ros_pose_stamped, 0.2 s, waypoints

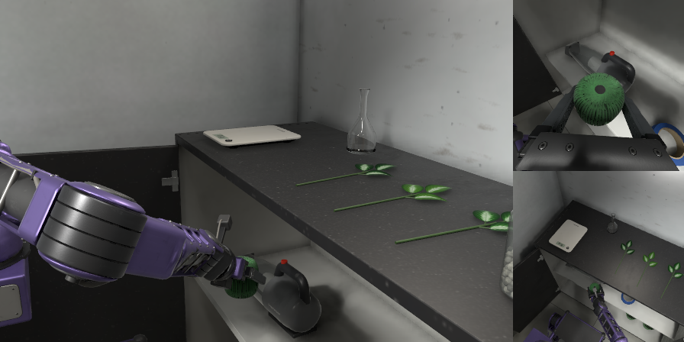R 507 44 186, 59 55 -59, 69 -72 1, 71. Camera 117 -851 712, 41 87 -28, 91 -42 0
pose: {position: {x: 0.5067, y: 0.0440, z: 0.1861}, orientation: {x: -0.828, y: -0.333, z: -0.421, w: 0.165}}
gripper: {position: 0.0715}

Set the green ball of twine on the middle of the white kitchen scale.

pose: {position: {x: 0.4770, y: 0.0749, z: 0.2178}, orientation: {x: -0.827, y: -0.352, z: -0.403, w: 0.172}}
gripper: {position: 0.0618}
